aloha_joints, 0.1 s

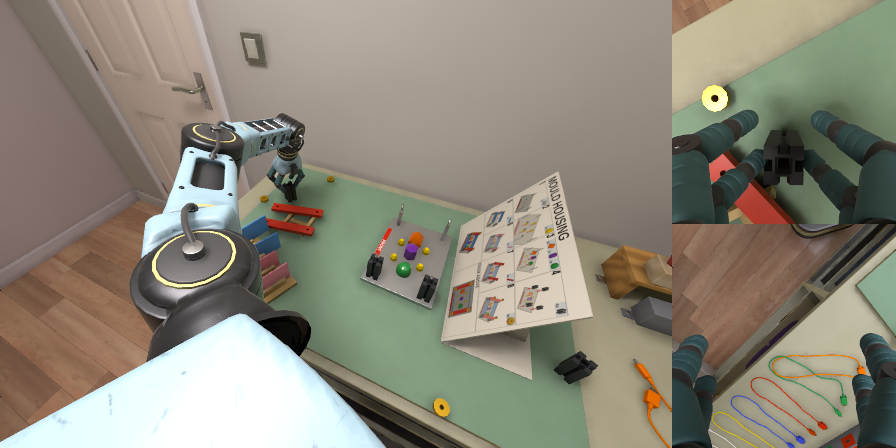R joints -25 119 30 108 115 -84 -46, 432 -338 274, 0 0 -100, 24 97 0, 112, tips 19 -66 131, 19 66 131, -19 66 131, -19 -66 131. L joints 82 80 -105 48 -92 63 -26, 367 759 79, -1 31 -95, 100 3 0, 39, tips 19 28 131, 19 -27 131, -19 -21 133, -19 21 133. Torso joints 705. Base. Head 56 45. Camera 99 69 608, 40 58 -71, 83 -56 0
[1.428, 1.396, -1.832, 0.830, -1.608, 1.103, -0.457, 0.35, 0.019, 0.028, 0.131, 0.019, -0.027, 0.131, -0.019, -0.021, 0.133, -0.019, 0.021, 0.133, -0.440, 2.073, 0.529, 1.879, 2.014, -1.470, -0.804, 1.00, 0.019, -0.066, 0.131, 0.019, 0.066, 0.131, -0.019, 0.066, 0.131, -0.019, -0.066, 0.131, 0.705, 0.000, 0.000, 0.000, 0.974, 0.786]

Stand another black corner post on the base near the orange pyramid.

[1.534, 1.477, -1.779, 1.031, -1.735, 1.205, -0.466, 0.35, 0.019, 0.028, 0.131, 0.019, -0.028, 0.131, -0.019, -0.011, 0.131, -0.019, 0.010, 0.130, -0.439, 2.071, 0.528, 1.879, 2.013, -1.470, -0.805, 1.00, 0.019, -0.066, 0.131, 0.019, 0.066, 0.131, -0.019, 0.066, 0.131, -0.019, -0.066, 0.131, 0.705, 0.000, 0.000, 0.000, 0.974, 0.786]
